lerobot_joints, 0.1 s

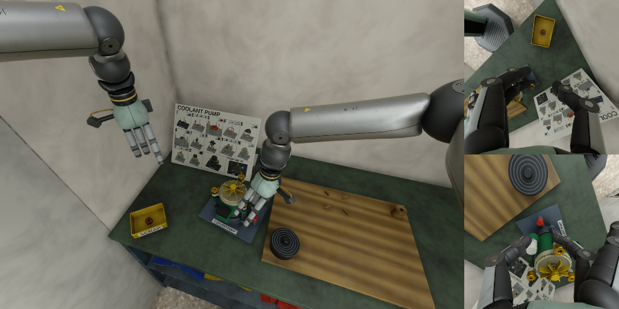R joints 99 26 -115 102 -66 4 34, 502 -109 1040, -1 4 -100, -66 75 4, 33, tips 0 -26 145, 23 103 129, 0 24 146, -23 101 131. L joints 125 32 -127 89 -74 30 -9, 588 249 1226, 0 0 -100, 87 49 0, 35, tips 0 27 145, 23 -26 146, 0 -26 146, -23 -103 129. Torso joints 905. Base. Head -1 45. Camera 138 -2 1634, 70 -1 -71, -2 -100 0
{"right_j1.pos": 98.8, "right_j2.pos": 25.7, "right_j3.pos": -115.0, "right_j4.pos": 102.2, "right_j5.pos": -65.7, "right_j6.pos": 4.5, "right_j7.pos": 34.4, "right_grip.pos": 26, "right_thumb_x.pos": 0.0, "right_thumb_y.pos": -26.1, "right_thumb_z.pos": 144.9, "right_index_x.pos": 23.0, "right_index_y.pos": 103.1, "right_index_z.pos": 128.6, "right_middle_x.pos": 0.0, "right_middle_y.pos": 24.5, "right_middle_z.pos": 146.5, "right_ring_x.pos": -23.0, "right_ring_y.pos": 100.5, "right_ring_z.pos": 131.1, "left_j1.pos": 124.8, "left_j2.pos": 31.6, "left_j3.pos": -126.9, "left_j4.pos": 88.6, "left_j5.pos": -73.9, "left_j6.pos": 29.6, "left_j7.pos": -9.1, "left_grip.pos": 28, "left_thumb_x.pos": 0.0, "left_thumb_y.pos": 27.2, "left_thumb_z.pos": 145.2, "left_index_x.pos": 23.0, "left_index_y.pos": -25.7, "left_index_z.pos": 146.4, "left_middle_x.pos": 0.0, "left_middle_y.pos": -25.6, "left_middle_z.pos": 146.1, "left_ring_x.pos": -23.0, "left_ring_y.pos": -102.5, "left_ring_z.pos": 128.9, "t1.pos": 905.3, "forward.pos": 0.0, "left.pos": 0.0, "turn_left.pos": 0.0, "pan.pos": -1.1, "tilt.pos": 45.1}

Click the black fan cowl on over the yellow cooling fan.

{"right_j1.pos": 96.6, "right_j2.pos": 31.2, "right_j3.pos": -117.5, "right_j4.pos": 108.1, "right_j5.pos": -64.3, "right_j6.pos": -0.9, "right_j7.pos": 33.9, "right_grip.pos": 26, "right_thumb_x.pos": 0.0, "right_thumb_y.pos": -26.1, "right_thumb_z.pos": 145.0, "right_index_x.pos": 23.0, "right_index_y.pos": 103.2, "right_index_z.pos": 128.4, "right_middle_x.pos": 0.0, "right_middle_y.pos": 24.4, "right_middle_z.pos": 146.5, "right_ring_x.pos": -23.0, "right_ring_y.pos": 103.9, "right_ring_z.pos": 127.7, "left_j1.pos": 124.8, "left_j2.pos": 31.5, "left_j3.pos": -126.9, "left_j4.pos": 88.7, "left_j5.pos": -73.8, "left_j6.pos": 29.5, "left_j7.pos": -9.0, "left_grip.pos": 28, "left_thumb_x.pos": 0.0, "left_thumb_y.pos": 27.0, "left_thumb_z.pos": 145.3, "left_index_x.pos": 23.0, "left_index_y.pos": -26.1, "left_index_z.pos": 146.3, "left_middle_x.pos": 0.0, "left_middle_y.pos": -25.8, "left_middle_z.pos": 146.0, "left_ring_x.pos": -23.0, "left_ring_y.pos": -102.6, "left_ring_z.pos": 128.8, "t1.pos": 905.5, "forward.pos": 0.1, "left.pos": 0.0, "turn_left.pos": 0.0, "pan.pos": -1.0, "tilt.pos": 45.1}
